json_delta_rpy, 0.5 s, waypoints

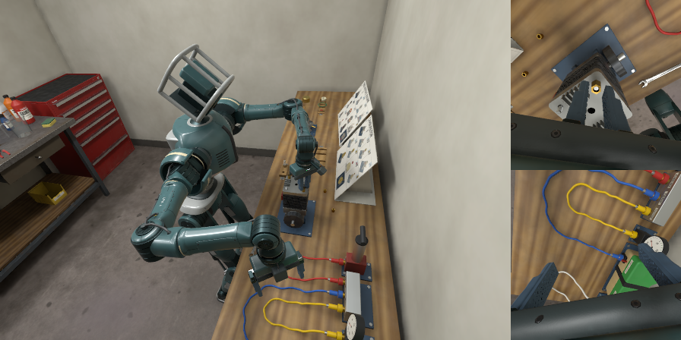R 453 -484 309, 12 -1 -99, 82 57 9, 110. L 452 -25 237, 0 1 -100, -75 -66 0, 20. Base. Camera 548 -825 992, -27 73 -63, 96 28 -9

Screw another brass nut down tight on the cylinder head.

{"right": {"position": {"x": -0.1, "y": 0.0, "z": 0.1}}, "left": {"position": {"x": 23.7, "y": 18.3, "z": 34.4}, "rotation": {"roll": -0.4, "pitch": -0.3, "yaw": 30.9}, "grip": 0.29}, "base": {"forward": -0.2, "left": 0.2, "turn_left": 0.0}}
